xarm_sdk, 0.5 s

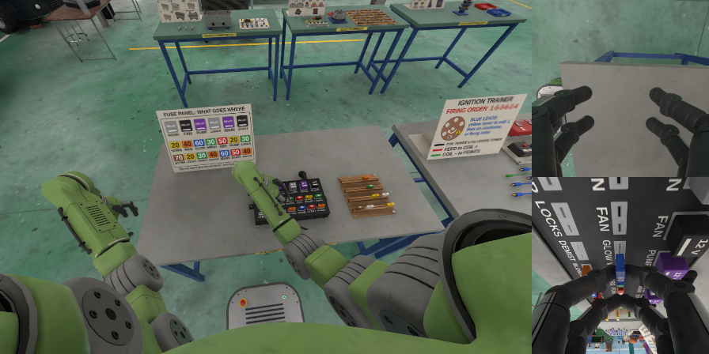R 480 -128 89, 1 -58 -82, 100 1 0, 2, tips 18 -9 145, 18 9 146, -18 5 146, -18 -5 146. L 416 464 130, 0 0 -100, 100 1 0, 60, tips 19 38 147, 18 -38 147, -18 -37 147, -18 38 146. Base. Head -7 56. Camera 104 -6 813, 55 -7 -83, -12 -99 0
right.set_servo_cartesian([479.7, -128.1, 88.6, 179.9, 35.3, 90.4])
right.set_gripper_position(13)
right.move_thumb(18.4, -8.5, 145.4)
right.move_index(18.4, 9.4, 145.8)
right.move_middle(-18.4, 4.7, 145.7)
right.move_ring(-18.4, -4.7, 146.0)
left.set_servo_cartesian([415.6, 463.5, 129.6, 180.0, 0.0, 90.3])
left.set_gripper_position(401)
left.move_thumb(18.8, 37.7, 146.5)
left.move_index(18.4, -37.8, 146.7)
left.move_middle(-18.4, -37.5, 146.7)
left.move_ring(-18.4, 37.8, 146.5)
base.move(0.0, 0.0, 0.0)
head.move(-6.9, 55.9)

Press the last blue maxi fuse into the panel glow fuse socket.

right.set_servo_cartesian([479.6, -128.3, 78.7, 179.9, 34.9, 90.5])
right.set_gripper_position(0)
right.move_thumb(18.4, 14.2, 132.3)
right.move_index(18.4, -24.0, 124.4)
right.move_middle(-18.4, -29.2, 122.1)
right.move_ring(-18.4, 29.5, 122.4)
left.set_servo_cartesian([415.6, 463.4, 129.8, 180.0, -0.1, 90.3])
left.set_gripper_position(404)
left.move_thumb(18.9, 38.4, 146.5)
left.move_index(18.4, -38.5, 146.4)
left.move_middle(-18.4, -37.2, 146.7)
left.move_ring(-18.4, 38.2, 146.5)
base.move(-0.1, 0.1, 0.0)
